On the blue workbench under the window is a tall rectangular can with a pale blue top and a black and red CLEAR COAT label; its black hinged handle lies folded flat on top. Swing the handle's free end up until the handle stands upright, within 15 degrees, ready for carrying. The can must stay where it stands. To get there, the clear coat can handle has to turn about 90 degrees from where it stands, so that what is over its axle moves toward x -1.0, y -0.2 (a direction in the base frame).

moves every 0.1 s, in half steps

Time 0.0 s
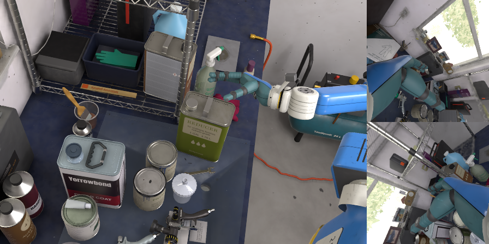C556 R546719430403497476477536591096t515488623i521606624m504606625e678728433 L492720294493498600590458505096t515512623i521394624m504394625e569748192

R503498500 L503498500
B499497505
B498488517
L504496498 B496476534
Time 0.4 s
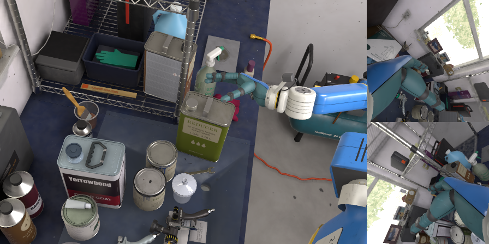C556 R543719428404498473474535590096t515488623i521606624m504606625e676728435 L493721290490498599590457508096t515512623i521394624m504394625e572748193

R508498506 B494466550
B493458562
B492452568
B492450571
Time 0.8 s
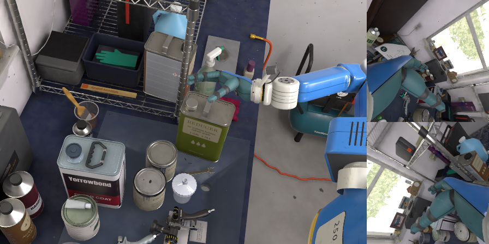C556 R532719428410497456458536584096t515488623i521606624m504606625e663728455 L508720283473498596587458524096t515512623i521394624m504394625e599748199

B492454568
B494459561
B495468549
B496478534
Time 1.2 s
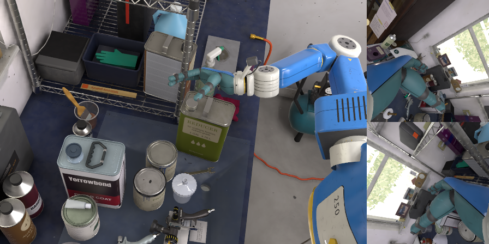C556 R521720427418497442445536576096t515488623i521606624m504606625e643728474 L521720280457499590582458538096t515512623i521394624m504394625e627748211

B498491516
hold
hold
hold
